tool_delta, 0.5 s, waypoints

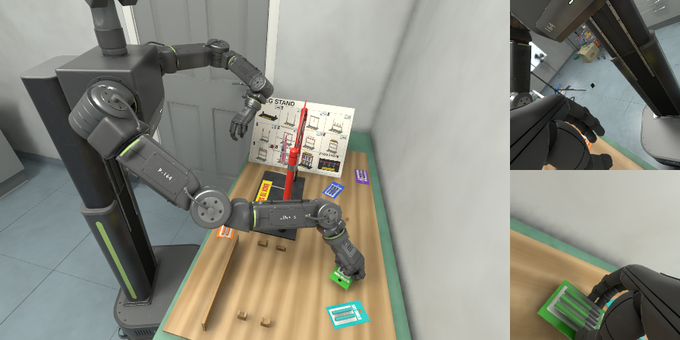R 288 658 412, 4 100 1, 75 -3 -66, 32, tips 12 17 104, 19 61 105, 5 61 105, -8 34 48, -18 35 43. L -44 494 862, -6 100 -7, 66 9 74, 21, tips 12 -23 105, 20 -57 106, 5 -57 105, -8 -34 55, -18 -33 50. Base. Camera 706, 2 60 80, 100 -4 0

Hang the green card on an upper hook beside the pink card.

R483487459482484460485t502525493i500487497m500488496r500501499l500501500 L500500500500500500499t500500500i500500500m500501500r500500500l500500500 B500500500
